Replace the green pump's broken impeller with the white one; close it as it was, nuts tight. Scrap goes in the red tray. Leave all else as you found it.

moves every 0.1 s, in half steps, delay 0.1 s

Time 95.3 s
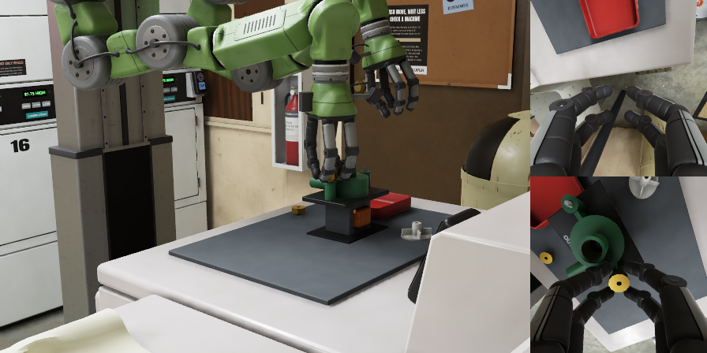C513 R525566541500600500532500405014t518485647i518515647m482514646r482486646e456513576 L567550618526595484450527582016t518516647i518484647m482484647r482516647e495532661

Rt500505500i500495500m500495500r500504500
R497498500500498500500
R497498500500496500500t500505500i500495500r500505500
R498498503500494500500t500505500i500494500m500495500r500505500
R498498503500492500500t500505500i500494500m500495500r500505500
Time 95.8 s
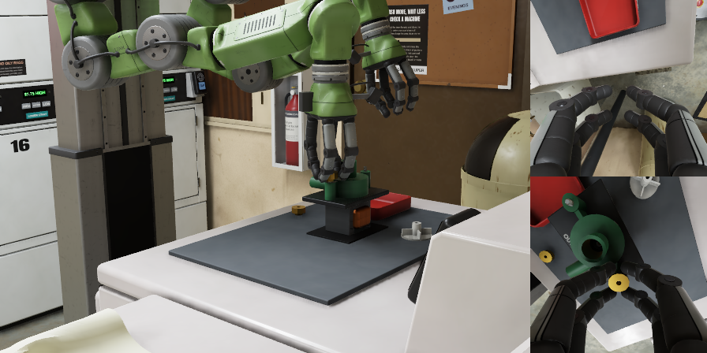C513 R525566541500600500534500406004t518490647i518510647m482510647r482490647e456513576 L567550618526595484450527582016t518516647i518484647m482484647r482516647e495532661

R499498502501488498500t500505500m500494500r500501500
R497498500501482498500t500502499i500496498m500495498r500504498
R497500500500474500500t500506496i500490494m500489494r500511495
R499500502500454500500t500510494i500484491m500484491r500517492
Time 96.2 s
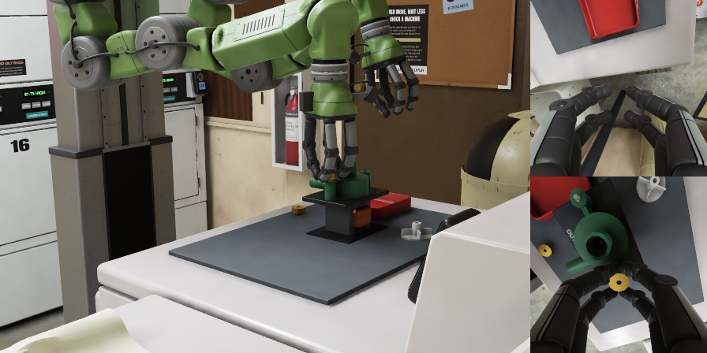C513 R525566541500600500544500410000t518494647i518507647m482508647r482492647e456513576 L567550618526595484450527582016t518516647i518484647m482484647r482516647e495532661

R499498502500432500500t500509496i500486494m500487494r500513495
R498496503500410500500m500489496
R498496503500394500500t500507497i500488495m500490496r500511495
R499496502500386500500t500508496i500486493m500488494r500513494
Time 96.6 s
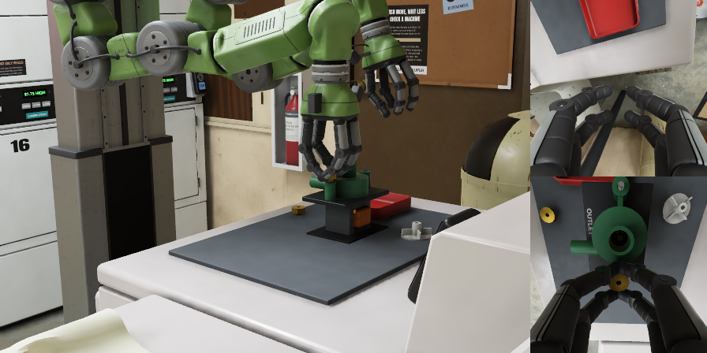C513 R525566541500600500583500445000t519497645i518505646m482503645r482496645e456515576 L567550618526595484450527582016t518516647i518484647m482484647r482516647e495532661

R500498503500386500500t499509496i500484492m500487493r500514493
R498498503500386500500
R498498503500386500500
R498498503500386500500
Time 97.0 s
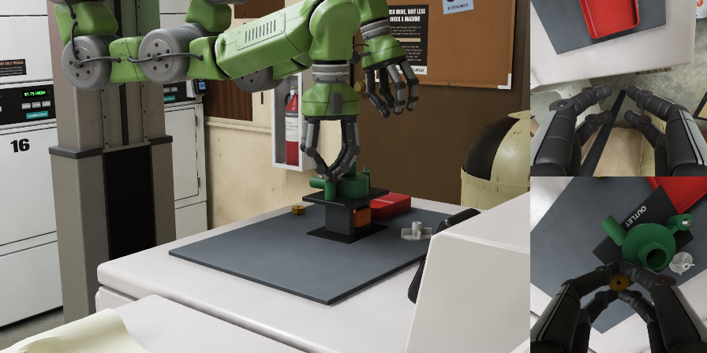C513 R525566541500600500597500523000t519497646i518504646m482503645r482496646e457519575 L567550618526595484450527582016t518516647i518484647m482484647r482516647e495532661

R498498503500386500500t500509495
R498498503500386500500
R498498503500386500500
R498498503500386500500t499510495
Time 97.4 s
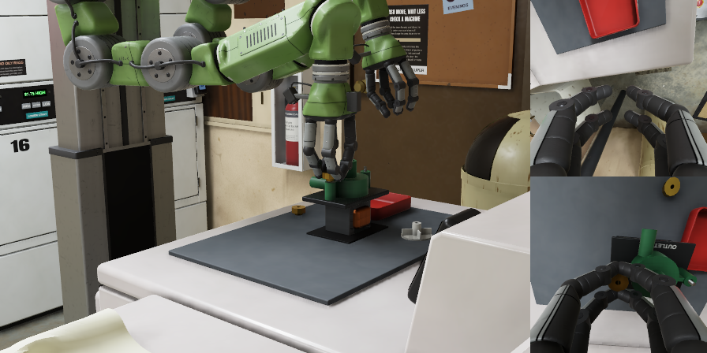C513 R525566541500600500550500587000t519497646i518504646m482503645r482495646e458522575 L567550618526595484450527582016t518516647i518484647m482484647r482516647e495532661

R499498502500388500500r500516492
R499498502500388500500e505504496
R499498502500386500500e502498497
R499498502500386500500e501496498
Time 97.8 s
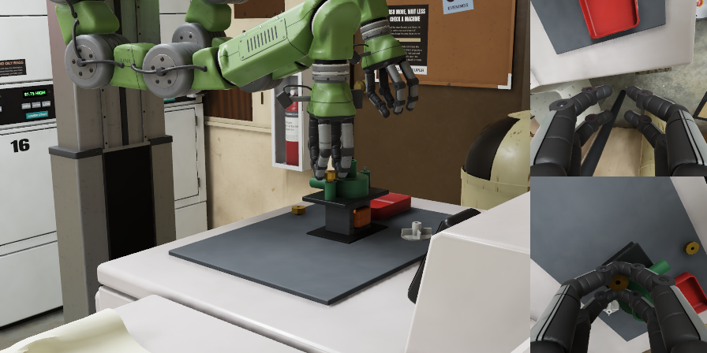C513 R525566541499600500472500596000t519497645i518504646m482502645r482495646e459525575 L567550618526595484450527582016t518516647i518484647m482484647r482516647e495532661

R499498502500386500500e501498498
R499498502500386500500
R499498502500386500500
R499498502500386500500
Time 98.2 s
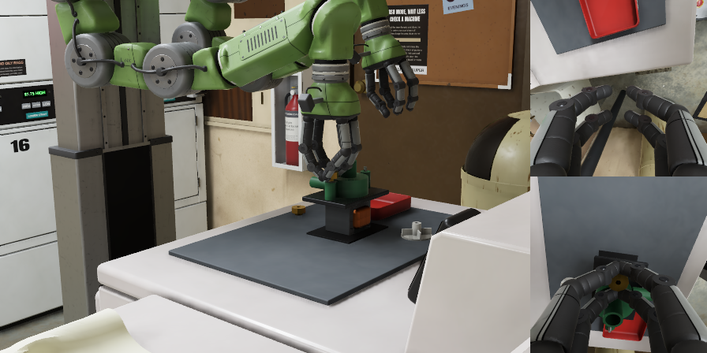C513 R525566541499600500410500544000t519497645i518504646m482502645r482495646e459525575 L567550618526595484450527582016t518516647i518484647m482484647r482516647e495532661

R499498502500388500500i500484492
R499498502501388498500
R498498503501394498500
R498498503500432500500
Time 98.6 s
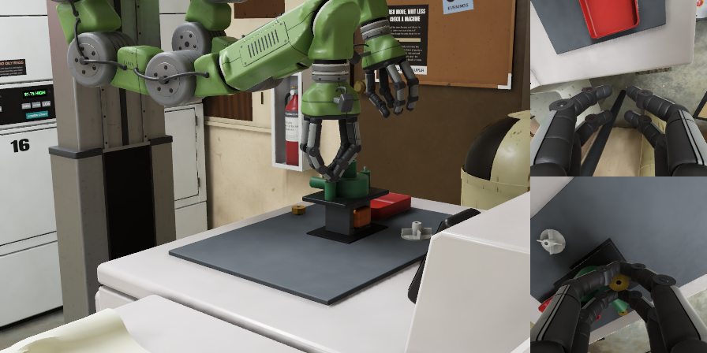C513 R525566541500600500406500466000t519497645i518505646m482503645r482496646e460528574 L567550618526595484450527582016t518516647i518484647m482484647r482516647e495532661

R499498502500472500500
hold
Rm500487493
Rr500514492
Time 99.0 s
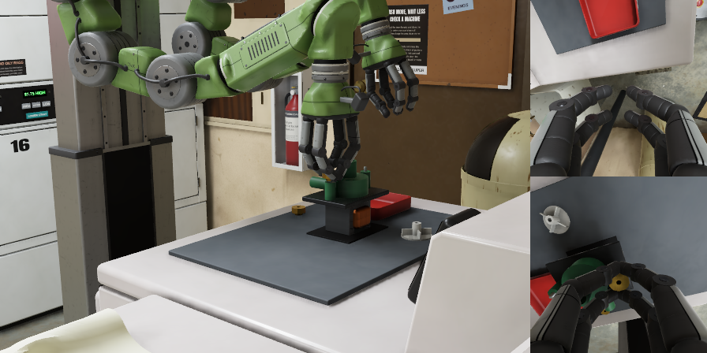C513 R525566541500600500415500447000t519498645i518505646m482503645r482496646e460530574 L567550618526595484450527582016t518516647i518484647m482484647r482516647e495532661

R499496502t499504497i500490494m500493496r500509495
R499492502t499495500i500501498m500503500r500498499
R499484502t499489501i500509500m500511501r500490501
R498476503500504500500t499488502i500511501m500512502r500489501
R496478502498528499500t500489501i500510501m500511501r500489501
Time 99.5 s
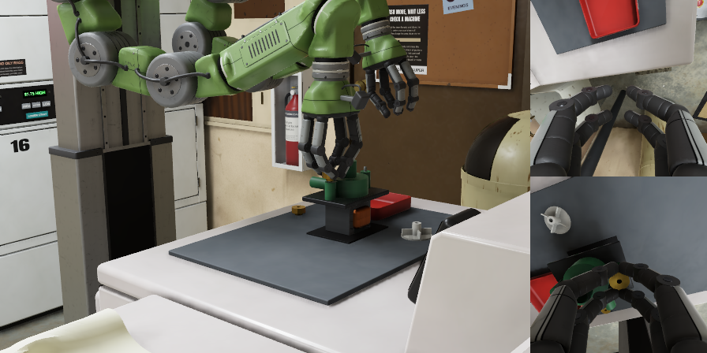C513 R525564541500600500415500447003t518490646i518509646m482508646r482491646e460529574 L567550618526595484450527582016t518516647i518484647m482484647r482516647e495532661

R496490502500556500500t500496501i500505501m500506501r500495501
R497496500500584500500t501500500i500501500m500501500r500499500
R498500499500602500500t500502500i500499500r500501500
R497500500500610500500
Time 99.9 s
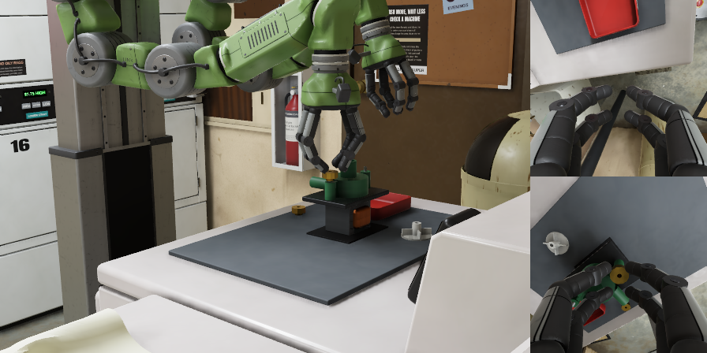C513 R525562541500600500400500490015t519485647i518516647m482516647r482485647e460525574 L567550618526595484450527582016t518516647i518484647m482484647r482516647e495532661

R497498500500612500500
R497498500500614500500
R497498500500614500500
R497498500500612500500
